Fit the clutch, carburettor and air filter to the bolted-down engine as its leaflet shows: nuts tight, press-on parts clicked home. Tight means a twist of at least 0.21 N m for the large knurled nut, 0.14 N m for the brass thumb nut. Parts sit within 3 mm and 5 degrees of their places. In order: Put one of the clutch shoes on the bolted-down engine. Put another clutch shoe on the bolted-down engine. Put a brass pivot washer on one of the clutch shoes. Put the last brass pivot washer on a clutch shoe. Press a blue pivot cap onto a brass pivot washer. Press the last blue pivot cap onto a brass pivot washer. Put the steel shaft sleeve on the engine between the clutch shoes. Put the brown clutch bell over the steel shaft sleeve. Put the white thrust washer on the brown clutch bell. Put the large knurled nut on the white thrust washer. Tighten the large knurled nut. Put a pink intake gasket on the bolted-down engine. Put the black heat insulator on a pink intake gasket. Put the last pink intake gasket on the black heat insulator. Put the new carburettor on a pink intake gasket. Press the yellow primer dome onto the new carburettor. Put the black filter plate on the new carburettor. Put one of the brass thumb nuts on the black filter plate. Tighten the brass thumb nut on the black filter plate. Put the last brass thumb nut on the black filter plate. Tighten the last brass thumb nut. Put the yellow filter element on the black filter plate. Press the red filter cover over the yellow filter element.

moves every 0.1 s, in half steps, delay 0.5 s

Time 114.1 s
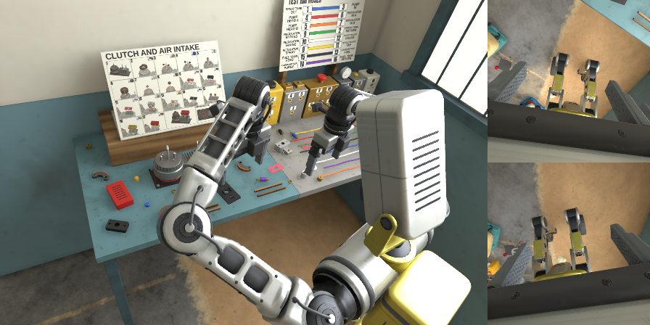C544 R573666422500600500577500564110e626644457 L513651394500600500576500565110e486629336

hold
R508504512e516500501 L489510490e494500483
R517512532503498501500e543502502 L473526475501502502500e487498453
R529522552504494503500e572502501 L454544460504506503500e483498422
R541530571504492503500e595502495 L438558445504508503500e476512403
R549534585504492503500e605504488 L429566434504508503500e471538403
R552536590504492505500e597518485 L425570431504508503500e472558405
R551536589504492505500e582532485 L425572431504508503500e480564407
R548536586504492505500 L427570435504508505500e490562409
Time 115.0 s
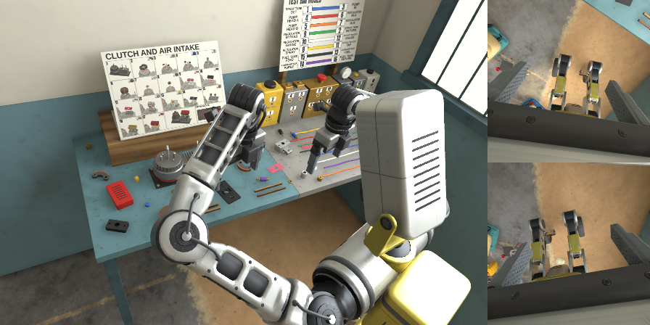C544 R575668427499600501576500565110e631644458 L509655391499600501577500564110e484628331

R542530575505494502500 L438560443504506503500
R535522559505496502500 L452546454503504501500
R519514535 L469528473501502502500
R507506514 L488512488
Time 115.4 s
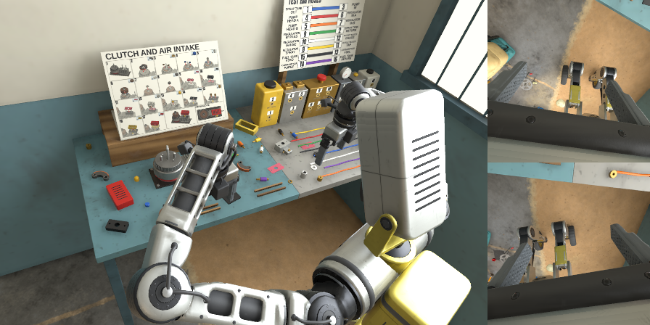C544 R586676445496600503571500570110e652646456 L493670376497600504581500559110e479636310

hold
hold
hold
hold
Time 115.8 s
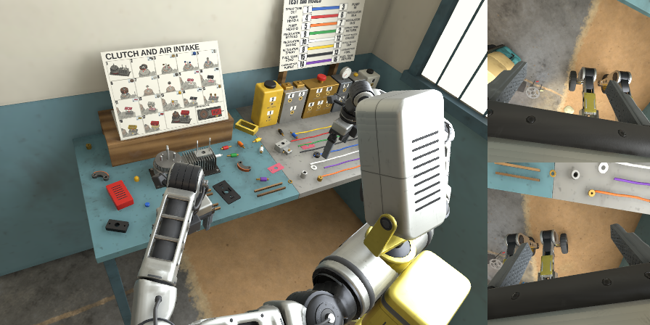C544 R594682460494600506568500573110e664653452 L481682365496600507584499555110e478648293

B500500501
B503500507
B507500518
L498500501 B512500530
R498500501500498500500 B517501541
L499500498 B522501550
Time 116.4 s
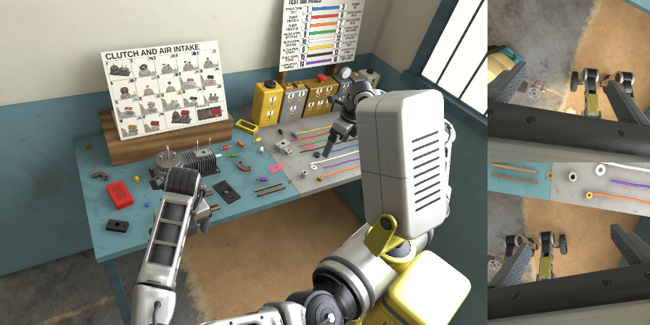C544 R595682461494600506569500573110e665654452 L480682364495600507584500555110e478649292

R497500499 B525501559
B527502566
B529502572
R497500499 B531502575
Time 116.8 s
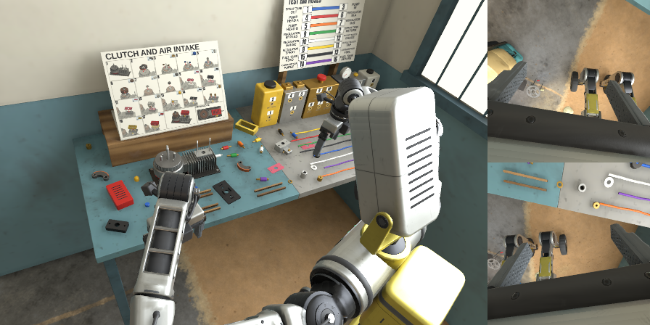C544 R587682463493600506565500576110e657654458 L477682360495600507581500559110e479649288

B531502576
B531502576
L501500497 B530502574
B529502570
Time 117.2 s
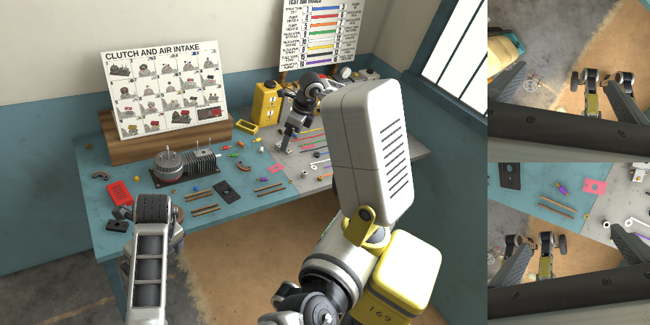C544 R553682466492600504547500588110e628654474 L467682344494600506567500574110e482649275

L500500500 B526502564
B523502556
B519501547
R503500501 B515500537
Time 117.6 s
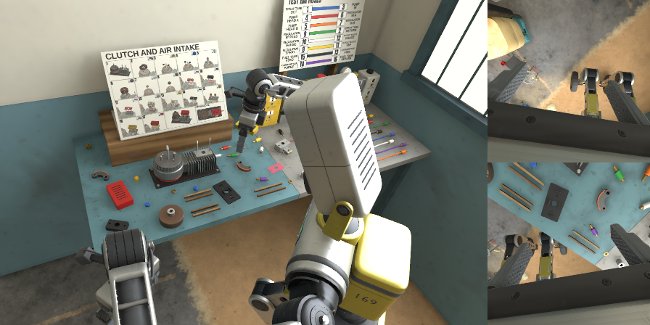C544 R515682462491600502525500597110e586654486 L460682322493600504548500588110e491649259

B511500526
L501500502 B506500515
R501500502 L499500503 B502500503
B502500492
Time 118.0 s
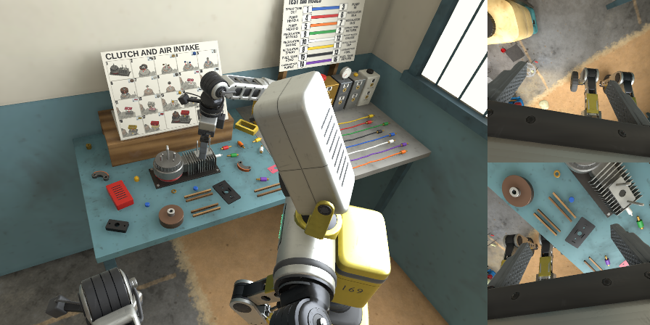C544 R488682453491600501509500600110e549654489 L457682306492600503532500595110e501649248

B505500481
B509500471
R501500502 L498500501500502500500 B512500462
B515499454
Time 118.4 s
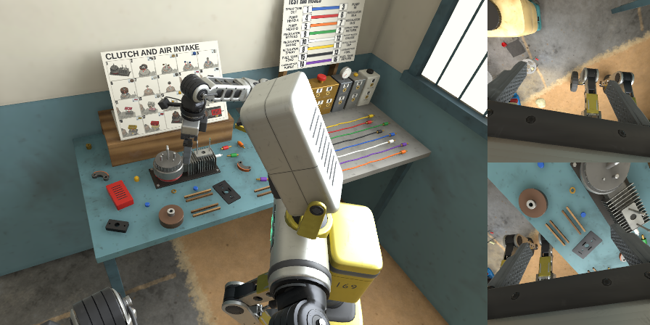C544 R476682447491600500500500600110e533654488 L457682298492600502524500597110e505649244

R501500502500502500500 L499500503 B518499446
B520499439
B521499433
B522498428
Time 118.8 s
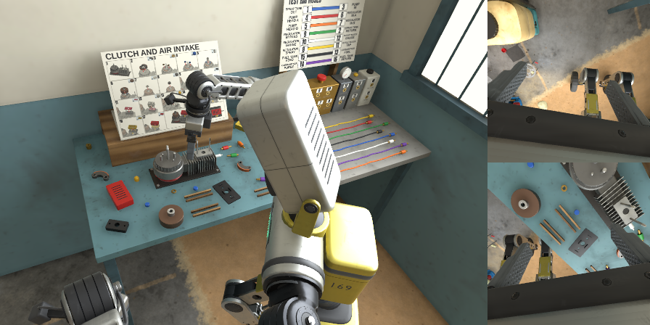C544 R478682452491600501505500600110e538654490 L452682304492600502529500596110e497649247

B523498424
B524498422
R502500499 B525498421
B524498421
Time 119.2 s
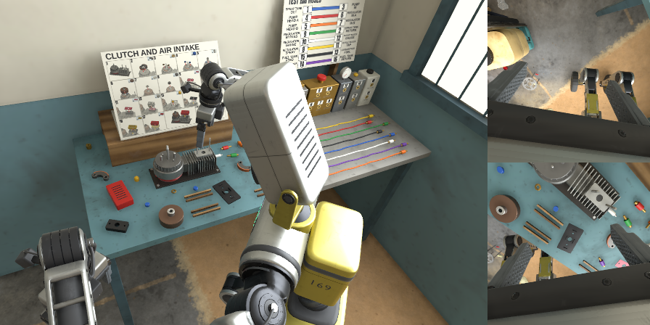C544 R489682467491600502525500597110e552654493 L435682327493600504547500588110e472649260

B524499422
B523499426
B522499430
B520498435
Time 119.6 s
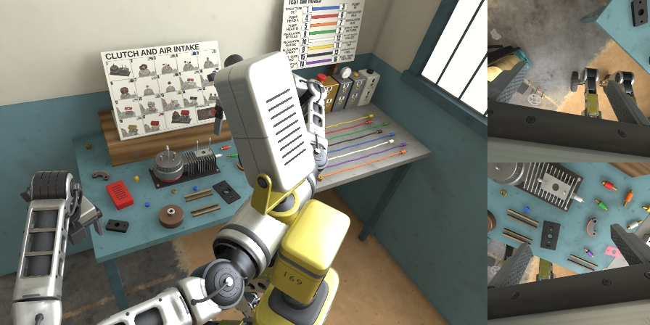C544 R505682484492600504547500588110e573654494 L420682360494600506566500575110e441649286

R500500500 B518499441
B516499449
B513499458
B510500467
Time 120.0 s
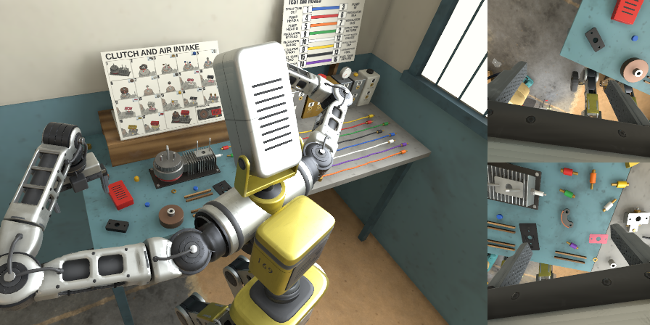C544 R525682495493600506566500575110e594654490 L414682395495600507582500557110e417649319

R500500500 B507500476
L499500498 B504500485
R498500501 L499500498
hold
